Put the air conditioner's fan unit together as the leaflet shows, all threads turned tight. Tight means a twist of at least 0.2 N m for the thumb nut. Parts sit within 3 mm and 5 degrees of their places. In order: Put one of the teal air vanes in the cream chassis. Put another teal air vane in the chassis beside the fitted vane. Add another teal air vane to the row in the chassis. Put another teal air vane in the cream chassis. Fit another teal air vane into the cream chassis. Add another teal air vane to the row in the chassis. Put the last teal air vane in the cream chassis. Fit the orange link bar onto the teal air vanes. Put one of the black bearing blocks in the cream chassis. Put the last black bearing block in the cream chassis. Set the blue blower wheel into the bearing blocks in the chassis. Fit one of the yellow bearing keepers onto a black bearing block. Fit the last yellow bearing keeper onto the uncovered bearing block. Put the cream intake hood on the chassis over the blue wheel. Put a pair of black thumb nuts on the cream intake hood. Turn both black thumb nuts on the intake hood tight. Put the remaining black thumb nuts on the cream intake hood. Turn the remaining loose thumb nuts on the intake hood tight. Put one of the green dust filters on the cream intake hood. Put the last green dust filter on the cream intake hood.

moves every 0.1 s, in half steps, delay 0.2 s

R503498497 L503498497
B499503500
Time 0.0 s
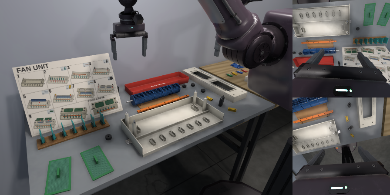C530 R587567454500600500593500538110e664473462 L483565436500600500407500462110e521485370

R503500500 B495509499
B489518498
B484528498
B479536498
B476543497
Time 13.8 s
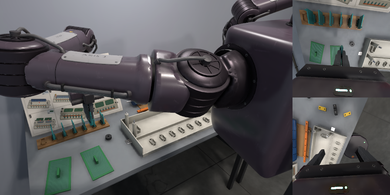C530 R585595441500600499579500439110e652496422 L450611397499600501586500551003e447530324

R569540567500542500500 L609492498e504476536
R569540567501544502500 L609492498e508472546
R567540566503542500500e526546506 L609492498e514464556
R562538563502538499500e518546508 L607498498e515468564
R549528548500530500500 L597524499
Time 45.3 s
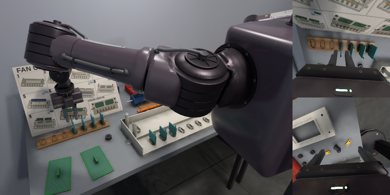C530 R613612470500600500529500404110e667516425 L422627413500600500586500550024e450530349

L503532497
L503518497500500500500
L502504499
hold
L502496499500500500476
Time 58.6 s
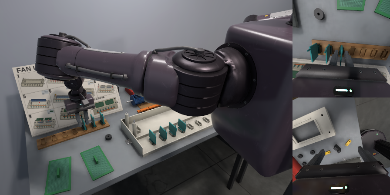C530 R613612470500600500529500404110e667516425 L431636418500600500414500449013e451537353

hold
hold
L502478499
L503456497
L506430498500504500500
L514412498500510500500
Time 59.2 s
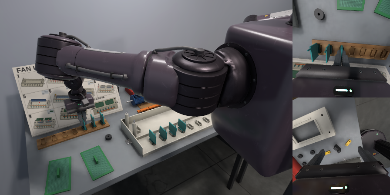C530 R613612470500600500529500404110e667516425 L431634419500600500414500449003e451536352

L543418500500530500500
L571440500500552500500e505458496
L591460501500568500500e508456503
L602474502500574500500e508472509
L605484502500576500500e509482516
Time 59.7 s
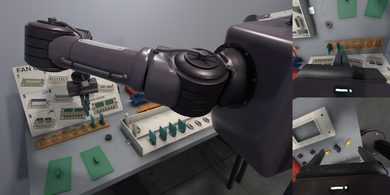C530 R613612470500600500529500404110e667516425 L440615419500600500404500470003e450527347

L602486502500578500500
L602484502499578498500
L603486501499578498500
L603492501502578499500e520480536
L605498502502578499500
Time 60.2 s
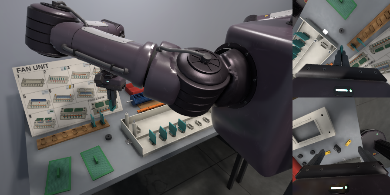C530 R613612470500600500529500404110e667516425 L468610420500600500410500543003e453521350

L603504501500578500500
L602512502500578500500
L602514502499578498500
L602514502499576498500e546486563
L602512502502576499500
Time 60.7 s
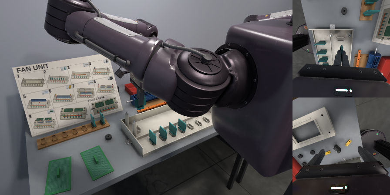C530 R613612470500600500529500404110e667516425 L497610421499600500464500593003e459517362

L601512500502578499500
L601514500500578500500
L602514502500578500500
L602514502502578499500
L598520500502574499500
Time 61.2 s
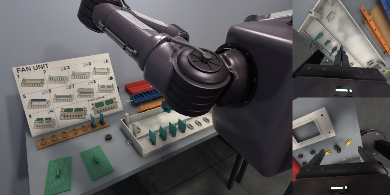C530 R614612470500600500529500404110e667516425 L525614422499600500538500593003e473514378

L579540500500560500500
L555558500500544500500
L528558499502524499500
L507542499500508497500
L497522497
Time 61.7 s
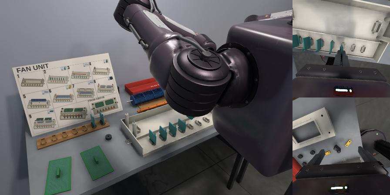C530 R614612470500600500529500404110e667516425 L549624422499600500585501553003e492518392

hold
hold
hold
hold
hold
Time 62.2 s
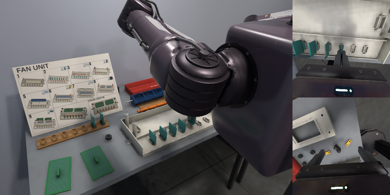C530 R614612470500600500529500404110e667516425 L550630422500600500587500550003e493522394

hold
L495498497
hold
hold
hold
L500502497
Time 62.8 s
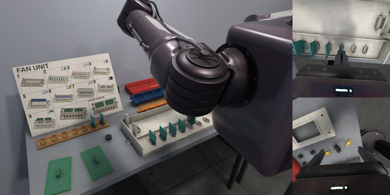C530 R614612470500600500529500404110e667516425 L550630422500600500587500550003e493522394

L500506500503500500500
L500510500
L500510497
L500510497
L499510498
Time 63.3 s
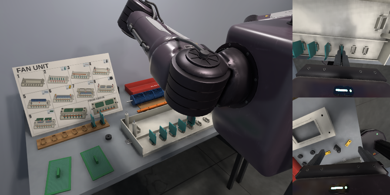C530 R614612470500600500529500404110e667516425 L550632423500600501587500550003e493522394

L499510498
L500508497
L497510497
L499510498
L499506498
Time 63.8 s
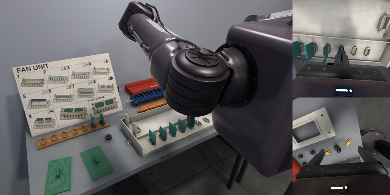C530 R614612470500600500529500404110e667516425 L550635423500600501587500550003e494524395

hold
hold
L499498498
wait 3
L499500498500500500513
hold
L497502497
hold
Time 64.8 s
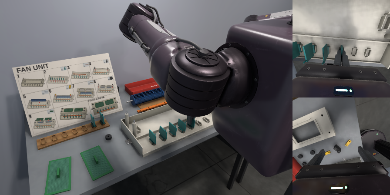C530 R614612470500600500529500404110e667516425 L550636423500600501586500550003e494525395

hold
L500498497
hold
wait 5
L500490497
L500474497
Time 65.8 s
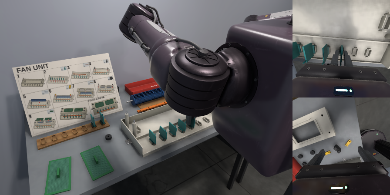C530 R614612470500600500529500404110e667516425 L550636423500600501587500550016e494526395

L495454497500500500508
L485430497
L463426497
L432454498
L405480497e438480456
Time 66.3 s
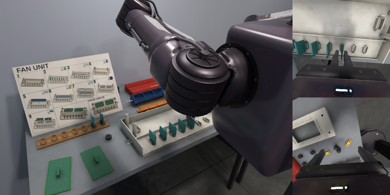C530 R614612470500600500529500404110e667516425 L548626423500600501587500550016e491520392

L394488499e438482450
L397488499e444488451
L398488498e446492449
L397488497e451494450
L395488498e456496449
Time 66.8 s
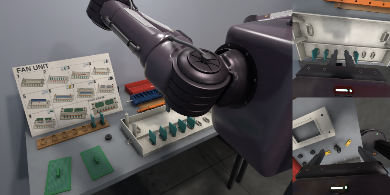C530 R613612470500600500529500404110e667516425 L524619423500600501587500550024e475513379

L397488499e454514450
L397488499
R499498498 L395490498
L395494498e470518460
L397498499e474526467
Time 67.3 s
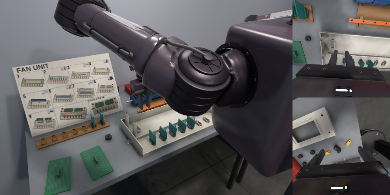C530 R614612470500600500529500404110e667516425 L496615423500600500587500550024e461514364

L397504499e483518477
L399508500
L399514500e489522491
L399520500e490530498
L402520500
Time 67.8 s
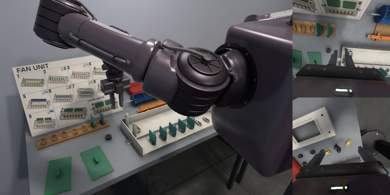C530 R613612470500600500529500404110e667516425 L466616423500600500587500550024e455518355

L415516499
L438512498e500524513
L462508499
L485502497
hold
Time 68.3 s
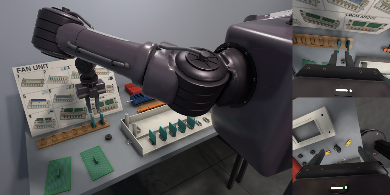C530 R613612470500600500529500404110e667516425 L442621424500600500587500550024e453525354

hold
hold
hold
hold
L504498499
hold
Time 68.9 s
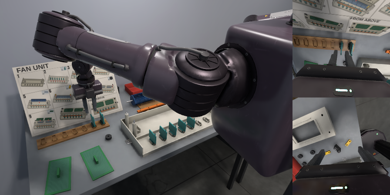C530 R613612470500600500529500404110e667516425 L440621424500600500587500550024e453526354

hold
hold
L500516497499498498500
L500534497
L502544499
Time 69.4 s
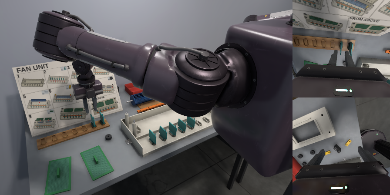C530 R613612470500600500529500404110e667516425 L440622424500600500586500550024e453526354

L502546499e502534514
L500542497e499534508
L500534497
L502518499
hold
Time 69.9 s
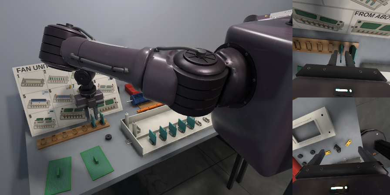C530 R613612470500600500529500404110e667516425 L440634424500600500586500551024e453533357

hold
L502498499500500500476
hold
hold
hold
hold
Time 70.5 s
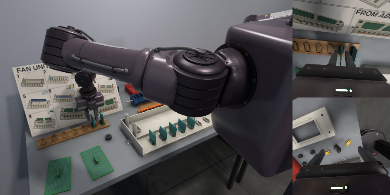C530 R613612470500600500529500404110e667516425 L440636424500600500586500551018e453534358

hold
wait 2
L500478497
L502454499
L507426499
L516410497
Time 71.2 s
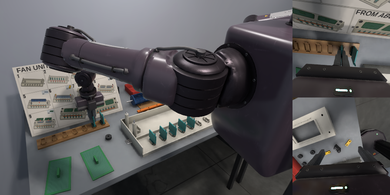C530 R613612470500600500529500404110e667516425 L440634424500600500586500551003e453533357

L544418499
L574438500
L592458503
L600472503e512474516
L603478503e517468523
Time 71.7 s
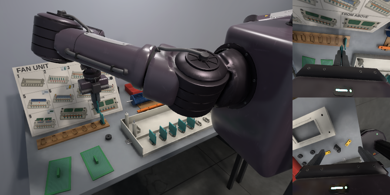C530 R613612470500600500529500404110e667516425 L449614424500600500586500551003e453525353

L605482502e518478527
L606492501e522482534
L606498504e525482542
L606504504e529486546
L605508502
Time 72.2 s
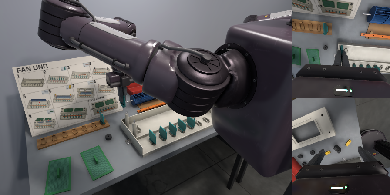C530 R613612470500600500529500404110e667516425 L478609425500600500586500551003e456519358

L605510502
L605510502
L605508502
L605508502
L603508503e559504560
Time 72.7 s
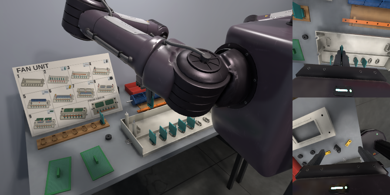C530 R613612470500600500529500404110e667516425 L507611427500600499586500551003e465518371

L603508503e562504557
L605510502e568508555
L602512502
L602510502
L599516502
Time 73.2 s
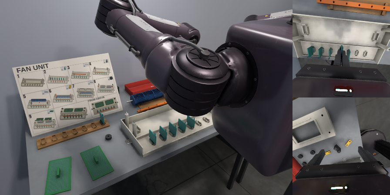C530 R614612470500600500529500404110e667516425 L537614428500600499586500551003e481519386

L578540501
L551564501
L523562499
L506546498
L497524497
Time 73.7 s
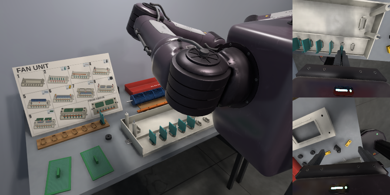C530 R614612470500600500529500404110e666516425 L560624429500600499586500551003e499527397

hold
hold
L500498497
hold
L499502496
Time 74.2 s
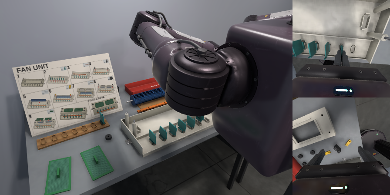C530 R614612470500600500529500404110e666516425 L561630429501600500586500551003e501530398

L499508496500502500500
L499510496
L499510498
L499508498
L499508498
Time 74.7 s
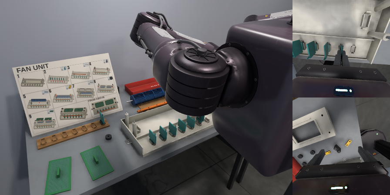C530 R614612470500600500529500404110e666516425 L561632429500600499587500550003e501531398

L499508498
L500510497
L500512497
L500510497
hold
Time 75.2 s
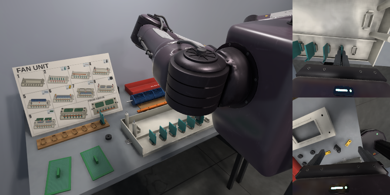C530 R613612470500600500529500404110e666516425 L561634429500600499586500550003e502533398

hold
L500500497500500500513
hold
hold
hold
hold
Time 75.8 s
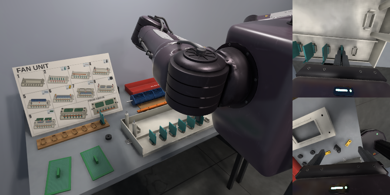C530 R614612470500600500529500404110e666516425 L561636429500600499586500550003e502534399

hold
hold
hold
hold
hold
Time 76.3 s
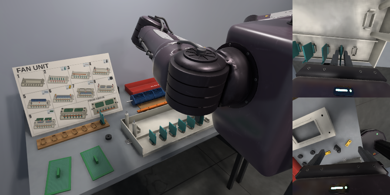C530 R614612470500600500529500404110e667516425 L561636429500600499587500550016e502534399

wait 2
L499494498
L499478498
L497458497500500500508
L487436498e484458490
L472424498
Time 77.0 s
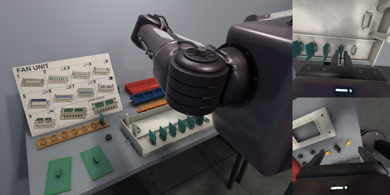C530 R614612470500600500529500404110e666516425 L561633429500600499587500550016e501533398

L439446497
L408476497
L394488499
L392490498
L394490496e438486456
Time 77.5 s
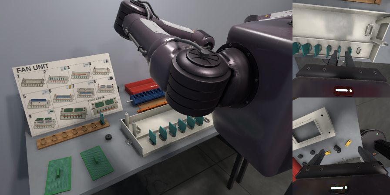C530 R614612470500600500529500404110e666516425 L545620429500600499587500550024e490523393

L395490498e445484455
L397490499
L395490498
L392490498
L392490498
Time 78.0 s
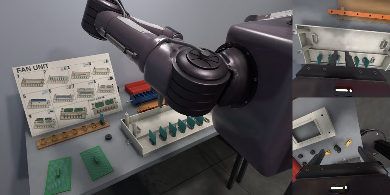C530 R614612470500600500529500404110e667516425 L516617429500600499587500550024e472520379

L395490498
L395490498e474494461
L395496498e480496467
L397504499e483502475
L397512499
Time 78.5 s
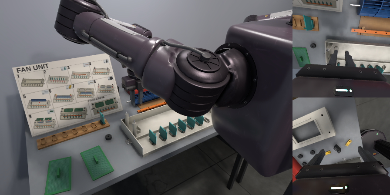C530 R613612470500600500529500404110e667516425 L486615429500600499587500550024e461519366

L397518499
L401522498
L408520497e490528495
L429514498503500500500
L452510496
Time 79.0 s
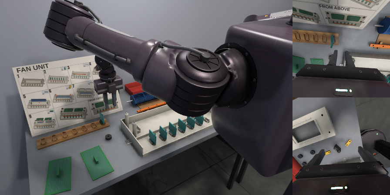C530 R613612470500600500529500404110e667516425 L458619430500600499587500550024e457521361

L477502498
hold
hold
hold
L502516496
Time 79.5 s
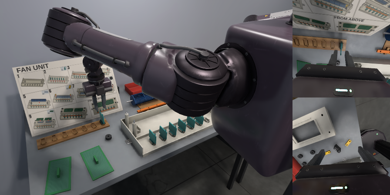C530 R613612470500600500529500404110e667516425 L449621430500600500587500550024e456525360

L502534496498498501500
L502544496
L502546499e502538514
L500544497
L499536496
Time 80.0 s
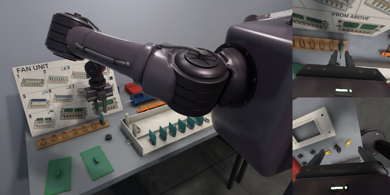C530 R613612470500600500529500404110e667516425 L449629429500600499586501551024e456528361

L500518497
hold
hold
L502498499503500500476
hold
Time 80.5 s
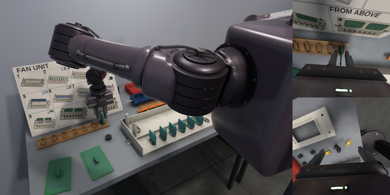C530 R613612470500600500529500404110e667516425 L449636429500600499586501551024e456533362

L500498497500500500500
hold
L502498499
hold
hold
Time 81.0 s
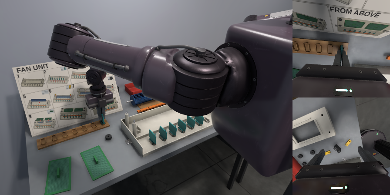C530 R613612470500600500529500404110e667516425 L449636429500600500586500551003e456533362

hold
L503480497
L509458498
L531440499
L558432500
L574432503
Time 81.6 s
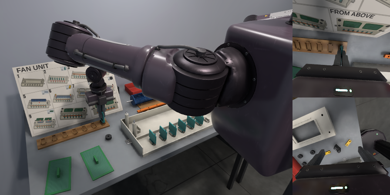C530 R613612470500600500529500404110e667516425 L450631429500600500586500551003e455531361

L581434502
L584438502e516466515
L585444503e524454522
L592466502e526468530
L600490503
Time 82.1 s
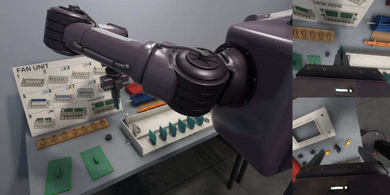C530 R613612470500600500529500404110e667516425 L470613430499600500586500551003e456523360

L603504503
L603508503e539486548
L603508503e546482550
L603506503
L603506501
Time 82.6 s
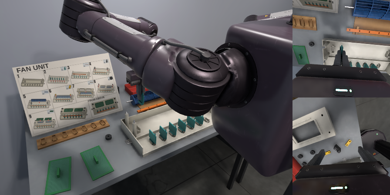C530 R613612470500600500529500404110e667516425 L497610432499600500586501551003e464517370

L602506502
L600506503
L600506503
L603506503e567506547
L603508503500502500500e573506545
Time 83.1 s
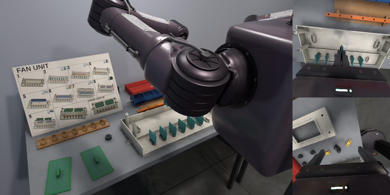C530 R614612470500600500529500404110e667516425 L526612433499600500586501551003e477518383

L600506503e575510541
L600506503e583502534
L599510502e591496529
L594520501e588508525
L572544501
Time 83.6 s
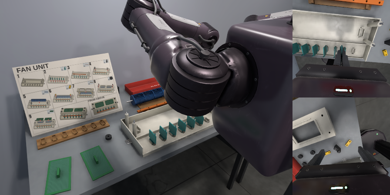C530 R614612470500600500529500404110e667516425 L555614435499600499586501550003e498519395

L545566500
L518562500e525552513
L503544497
L497522497
L499506496
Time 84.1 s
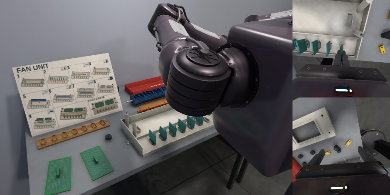C530 R614612470500600500529500404110e666516425 L572627436499600499586501550003e514527400

hold
hold
hold
hold
L496498498
